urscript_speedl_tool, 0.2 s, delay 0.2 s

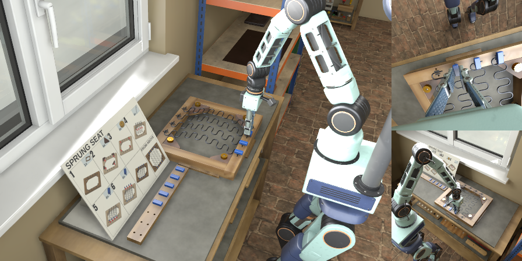R 271 976 1316, 1 100 0, -39 0 -92, 15. Base. Camera 1070, 3 60 80, 100 -5 0

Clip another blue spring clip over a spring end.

speedl(in_tool([0.000, 0.001, 0.021, 0.00, 0.00, 0.00]), a=5)
rq_move(240)
set_base([0.000, 0.000, 0.00])
